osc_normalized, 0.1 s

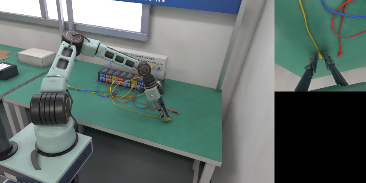R 479 -318 26, 0 -50 -87, 100 -1 0, 26. Base. Camera -407 -434 674, 82 26 -50, 34 -94 6

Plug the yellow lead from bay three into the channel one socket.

[0.000, 0.000, 0.000, 0.000, 0.000, 0.000, 1.00, 0.000, 0.000, 0.000]
